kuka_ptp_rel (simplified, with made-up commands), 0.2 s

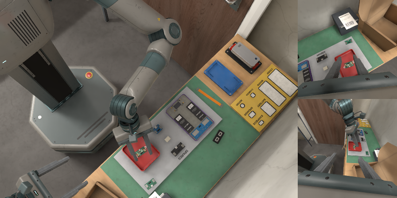R joints 30 52 -34 123 -88 70 -37, 487 -151 201, 5 74 -67, 100 -8 0, 90. L joints 41 28 -64 117 -155 86 51, 587 59 72, 49 -18 -85, -34 -94 0, 48. Torso joints 834. Base. Camera 693 -11 1179, -21 21 -96, 70 72 0

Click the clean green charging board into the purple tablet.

L: PTP_REL {A1 2.15, A2 1.52, A3 -0.55, A4 -2.70, A5 5.86, A6 -5.88, A7 -9.03}
L: GRIP(44.6)
